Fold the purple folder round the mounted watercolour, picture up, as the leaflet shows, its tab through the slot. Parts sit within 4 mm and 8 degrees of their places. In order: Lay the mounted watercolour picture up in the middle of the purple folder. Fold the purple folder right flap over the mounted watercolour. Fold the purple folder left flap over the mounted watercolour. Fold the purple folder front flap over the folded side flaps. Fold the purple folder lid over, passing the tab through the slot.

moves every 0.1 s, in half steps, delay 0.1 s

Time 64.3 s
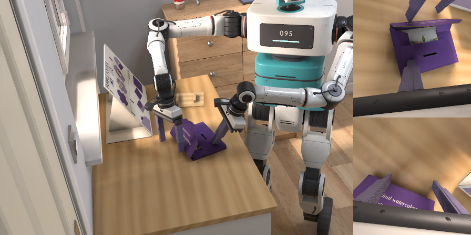C532 R469761612501599486437511577110e464674693 L511759608455588517471467590000e615713600

R548492494478474501500
R545500498481474506500
R535504500488480507500
R522502501499490507500
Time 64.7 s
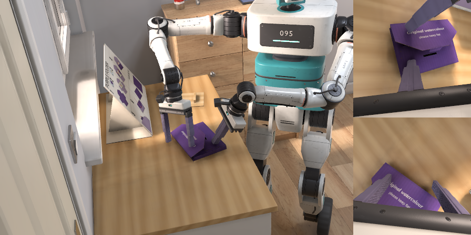C532 R478759610502596470423520560110e463675701 L511759608455588517471467590000e614713600

R512500503504498505500
R508498503504500505500
R506498504503500503500
hold
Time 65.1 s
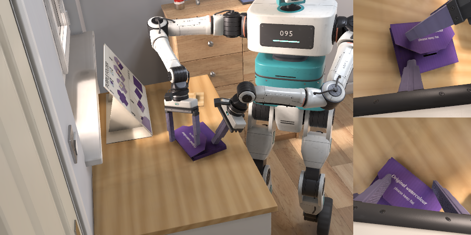C532 R482758611499596471419517557111e463675701 L511759608455588517471467590000e614713600

hold
hold
R497504499
R497508499
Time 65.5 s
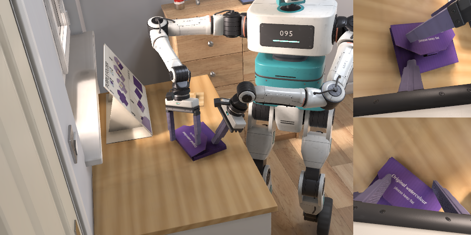C532 R483758611499596471419516557111e463675700 L511759608455588517471468590000e614713600

R497512499e501494493
R500514500
R500512500
R501512502
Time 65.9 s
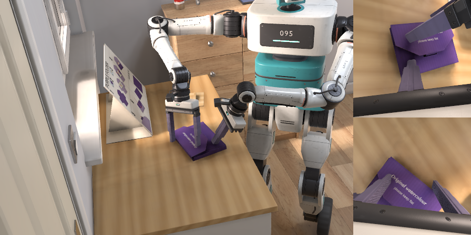C532 R482759611498596471419516557111e464674700 L511759608455588517471468590000e614713600

R501512502
R503512501
R503512501
R501512502
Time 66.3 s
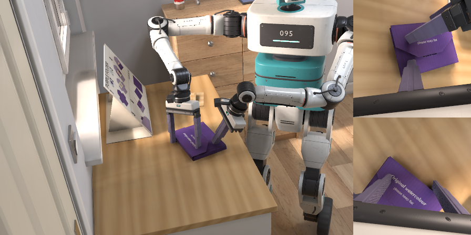C532 R483761611498596471419515557111e464674699 L511759608455588517471468590000e614713600

R501512502
R501508502502500499500
R498498501
R495484498
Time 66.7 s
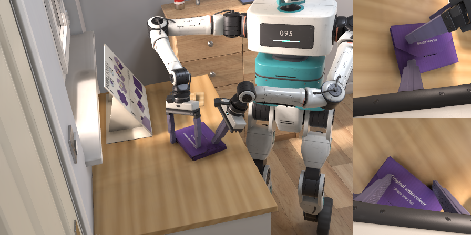C532 R483761611499596471419516556111e463675700 L511759608455588517471468590000e614713600

R488456499
R482434504
R477428512
R471432524
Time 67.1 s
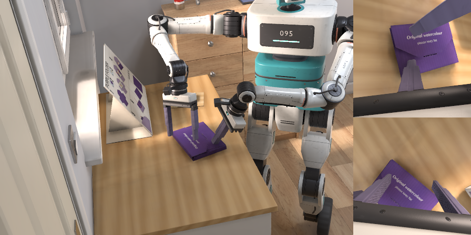C532 R480750612498596471419516557110e464673702 L511759608455588517471467590000e614713600

R469440533
R469448538
R480470524
R492492506
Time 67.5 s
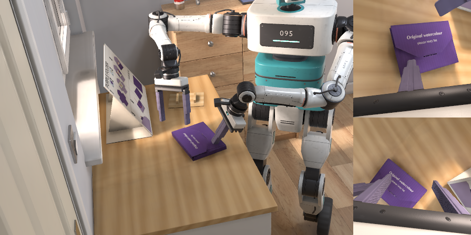C532 R474737619498596471419516557110e464673712 L511759608455588517471468590000e614713600

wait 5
R497502499
hold
hold
hold
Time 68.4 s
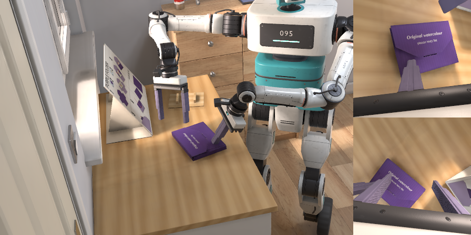C532 R473737620498596472419515557110e464673713 L511759608455588517471468590000e614713600

L501504497
L499484498501500497540
L505454496499500498540
L512428493500500500540
L527424486500500500540
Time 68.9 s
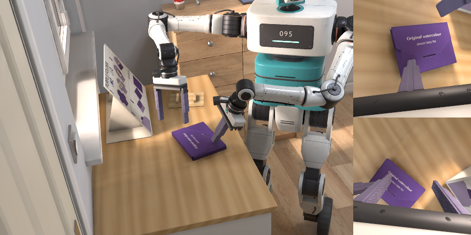C532 R473738619499596472419516557110e464673713 L511754607456588517470468590000e614710599

L539434479500500500540
L548442474500500500540
L551452473500500500540
L534472483499500498540
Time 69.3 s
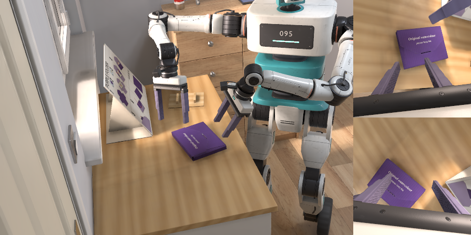C532 R473737619499596472419516557110e464673713 L518739603456588517470468590078e619705593

L511490495501500497531
hold
L498502501500500500500
L500502500
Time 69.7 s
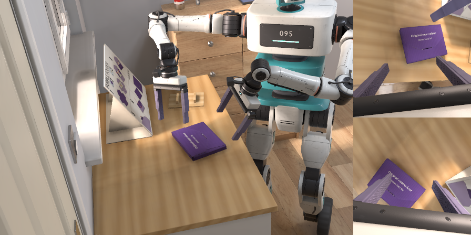C532 R473738619499596472419516557110e464673713 L523735601457589517470468590128e622703591

hold
hold
hold
L502500499
hold
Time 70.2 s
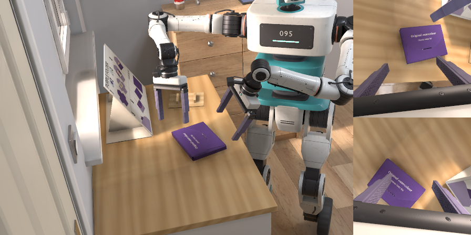C532 R473738619499596472419516557110e464673713 L523736601456588517470468590128e622703591

hold
hold
hold
hold
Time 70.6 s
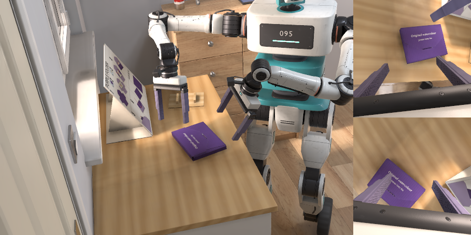C532 R473738619499596472419516557110e464673713 L523735601456588517470468590128e622703591

hold
hold
hold
hold
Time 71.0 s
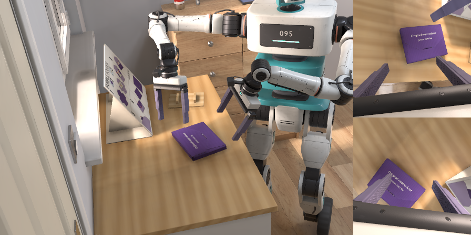C532 R473738619499596472419516557110e464673713 L523735601456588517470468590128e622703591

done
